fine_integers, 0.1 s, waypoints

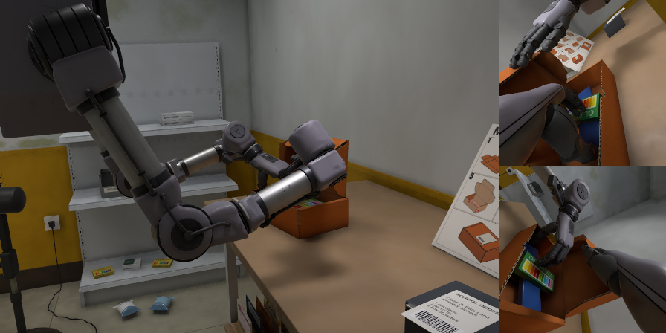R 585 -103 146, 59 24 -77, 21 88 43, 28, tips 55 104 74, 30 143 97, 5 151 104, -20 143 100, -44 123 85. L 539 38 52, 17 -8 -98, -52 84 -16, 60, tips 15 -9 124, 24 -85 125, 5 -84 125, -14 -85 122, -36 -85 109. Base. Camera 7 -941 387, 40 89 -21, 91 -42 -5
58504,-10288,14597,4456,24754,4795,2823,5537,10383,7422,3026,14288,9707,500,15124,10396,-1987,14280,10031,-4440,12261,8477,53941,3751,5236,-8258,28762,-1926,6041,1493,-914,12442,2393,-8463,12518,500,-8447,12521,-1415,-8462,12156,-3607,-8520,10927,0,0,0

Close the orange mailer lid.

58359,-10188,15558,4493,24887,4780,2529,5538,10380,7424,3034,14262,9681,500,14624,10996,-1987,14580,9631,-4463,12259,8473,53768,3920,4730,-8258,28850,-1536,5768,1416,-915,12441,2294,-7877,12615,500,-8476,12493,-1464,-8496,12155,-3603,-8530,10907,1,13,-3
